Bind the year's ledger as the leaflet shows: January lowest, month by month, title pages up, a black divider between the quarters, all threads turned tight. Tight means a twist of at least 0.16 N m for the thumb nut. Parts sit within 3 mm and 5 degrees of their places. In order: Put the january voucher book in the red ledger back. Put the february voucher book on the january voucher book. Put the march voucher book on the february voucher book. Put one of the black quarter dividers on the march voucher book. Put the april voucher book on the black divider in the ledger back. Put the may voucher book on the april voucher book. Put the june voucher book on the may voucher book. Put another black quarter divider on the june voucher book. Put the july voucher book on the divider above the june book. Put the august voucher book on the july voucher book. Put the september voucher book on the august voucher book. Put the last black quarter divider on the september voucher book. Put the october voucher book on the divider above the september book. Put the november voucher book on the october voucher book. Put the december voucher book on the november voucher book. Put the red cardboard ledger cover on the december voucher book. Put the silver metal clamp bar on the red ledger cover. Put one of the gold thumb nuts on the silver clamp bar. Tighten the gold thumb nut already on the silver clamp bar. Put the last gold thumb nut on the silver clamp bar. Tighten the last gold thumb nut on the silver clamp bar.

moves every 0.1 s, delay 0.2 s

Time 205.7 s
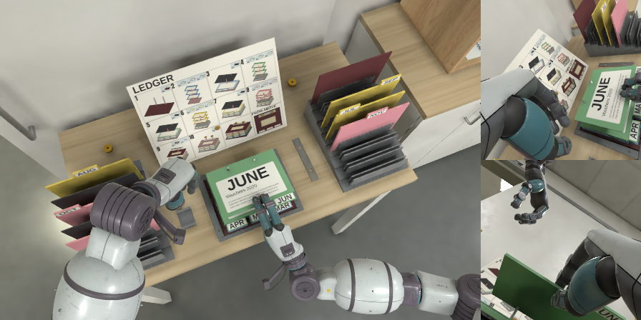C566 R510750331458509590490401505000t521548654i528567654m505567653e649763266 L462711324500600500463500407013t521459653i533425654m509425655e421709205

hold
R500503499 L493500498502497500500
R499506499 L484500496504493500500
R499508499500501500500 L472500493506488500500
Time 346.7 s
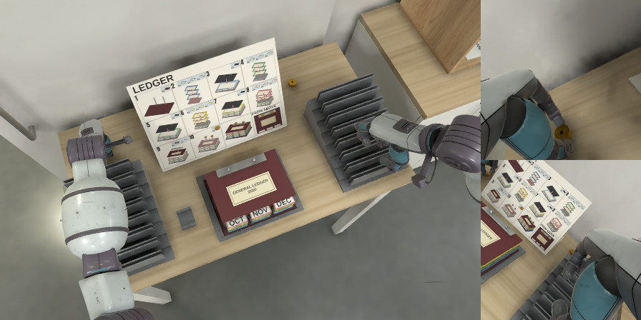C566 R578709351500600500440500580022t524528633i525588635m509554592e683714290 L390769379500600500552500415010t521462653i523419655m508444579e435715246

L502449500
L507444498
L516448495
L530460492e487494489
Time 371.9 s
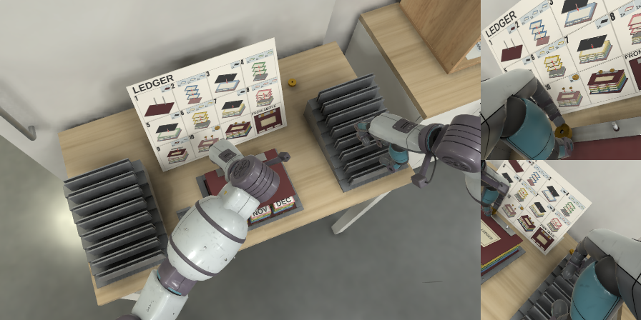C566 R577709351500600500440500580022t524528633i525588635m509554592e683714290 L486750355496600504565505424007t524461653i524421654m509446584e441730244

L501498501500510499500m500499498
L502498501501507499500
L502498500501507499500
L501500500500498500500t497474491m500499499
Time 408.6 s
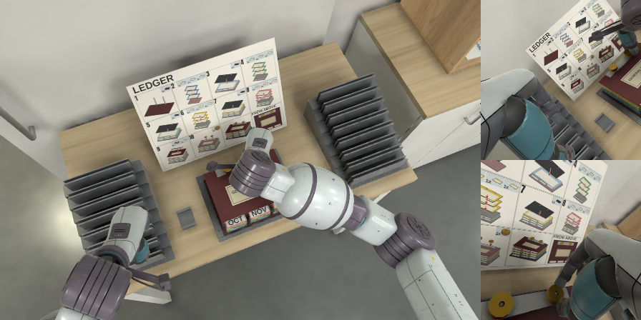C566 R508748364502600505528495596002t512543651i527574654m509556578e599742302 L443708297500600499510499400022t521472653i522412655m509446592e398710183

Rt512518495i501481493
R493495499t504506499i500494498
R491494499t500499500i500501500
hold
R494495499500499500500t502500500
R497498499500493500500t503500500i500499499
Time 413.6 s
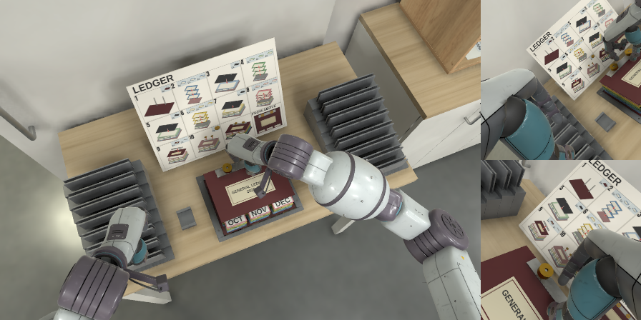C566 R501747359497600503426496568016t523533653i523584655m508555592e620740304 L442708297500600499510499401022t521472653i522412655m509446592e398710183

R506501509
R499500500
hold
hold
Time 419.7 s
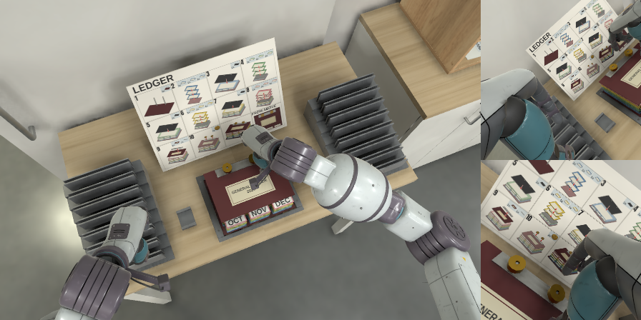C566 R507747364497600504453496588053t521508653i521608655m509554593e620741304 L443708297500600499510499400022t521472653i522412655m509446592e398710183

R507469497500499500500
R517467492
R531471487499498499500
R542476482499497499500e536491499
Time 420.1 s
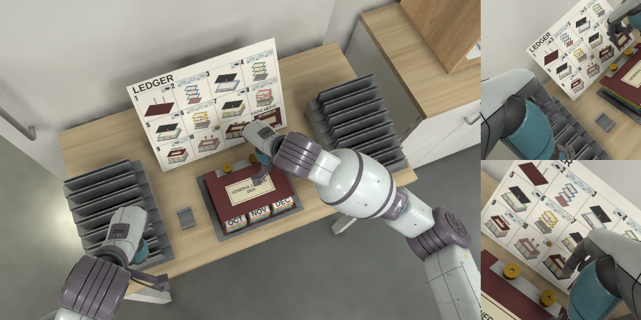C566 R510736363497600504452495587053t521508653i521608655m509555593e621737306 L442709297500600499510499400022t521472653i522412655m509446592e398710183

R548480479498496499500
R550481478498496499500
R549482478498496499500
R549482478498496499500
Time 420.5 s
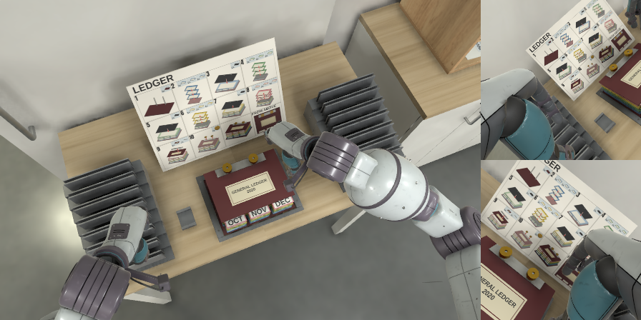C566 R528727355498600503448496585053t521508653i521608655m509555593e637734304 L443708297500600499510499400022t521472653i522412655m509446592e398710183

R549481478498496498500
R549481479498496498500
R541485482498497499500
R530490487498498499500
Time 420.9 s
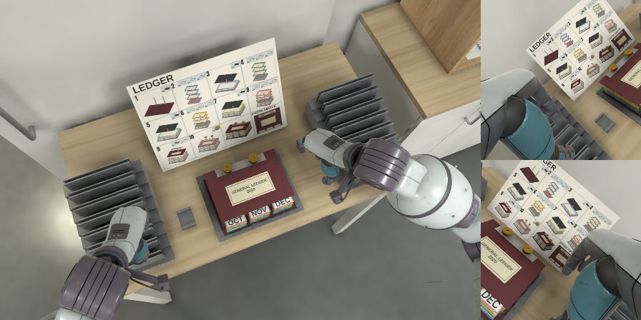C566 R548719346499600502443498582053t521508653i521608655m509555593e654731300 L442708297500600499510499400022t521472653i522412655m509446592e398710183

R517494493498499499500
hold
hold
hold
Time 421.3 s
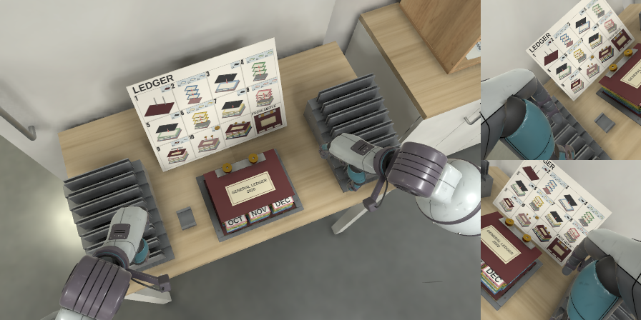C566 R557716342500600501441499581053t521508653i521608655m509555593e662729297 L443708297500600499510499400022t521472653i522412655m509446592e398710183

hold
hold
R500500499
hold
R500500500
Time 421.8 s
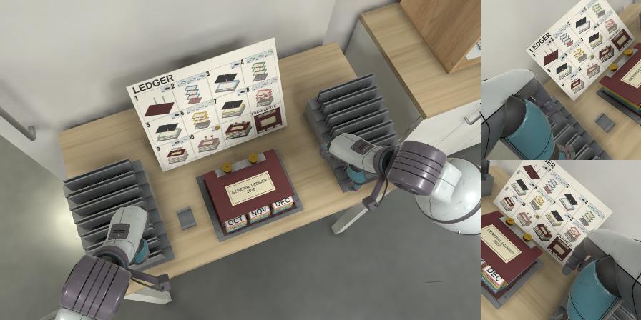C566 R557716342500600500441500581053t521508653i521608655m509555593e661729297 L443708297500600499510499400022t521472653i522412655m509446592e398710183

hold
hold
hold
hold
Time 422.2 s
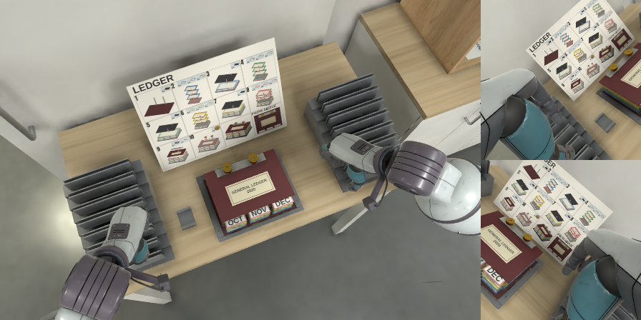C566 R557716342500600500441500581053t521508653i521608655m509555593e661729297 L443708297500600499510499400022t521472653i522412655m509446592e398710183

hold
hold
hold
hold
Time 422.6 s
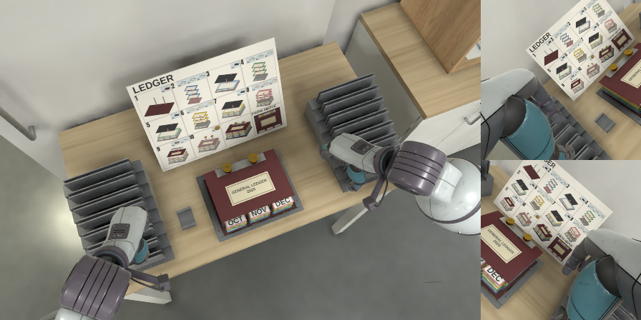C566 R557716342500600500441500581053t521508653i521608655m509555593e661729297 L443708297500600499510499400022t521472653i522412655m509446592e398710183

done
